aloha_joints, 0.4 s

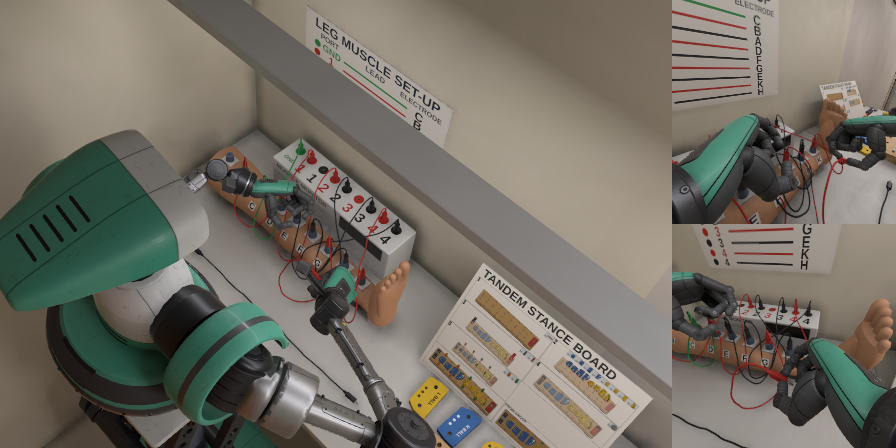R joints 51 59 -89 123 12 -37 109, 384 -43 978, 0 60 -80, 100 -1 -1, 1, tips 18 34 106, 19 56 108, 7 45 63, -10 43 56, -22 42 51. L joints -2 17 -4 109 72 -59 -12, 432 74 1031, -3 -73 -68, -88 34 -33, 12, tips 17 -28 107, 17 -66 107, 7 -44 74, -10 -40 66, -22 -39 59. Torso joints 417. Base. Camera -264 -632 2420, 44 38 -81, 71 -70 6
[-0.032, 0.301, -0.070, 1.910, 1.252, -1.023, -0.217, 0.12, 0.017, -0.028, 0.107, 0.017, -0.066, 0.107, 0.007, -0.044, 0.074, -0.010, -0.040, 0.066, -0.022, -0.039, 0.059, 0.884, 1.025, -1.559, 2.155, 0.203, -0.643, 1.904, 0.01, 0.018, 0.034, 0.106, 0.019, 0.056, 0.108, 0.007, 0.045, 0.063, -0.010, 0.043, 0.056, -0.022, 0.042, 0.051, 0.417, 0.000, 0.000, 0.000]

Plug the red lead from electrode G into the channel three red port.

[-0.071, 0.217, -0.157, 1.902, 1.198, -0.921, -0.275, 0.13, 0.017, -0.028, 0.107, 0.017, -0.067, 0.107, 0.007, -0.044, 0.074, -0.010, -0.040, 0.066, -0.021, -0.039, 0.059, 0.895, 0.897, -1.528, 2.020, 0.205, -0.532, 1.978, 0.00, 0.018, 0.039, 0.103, 0.020, 0.050, 0.105, 0.007, 0.045, 0.063, -0.010, 0.043, 0.056, -0.021, 0.041, 0.051, 0.417, 0.000, 0.000, 0.000]
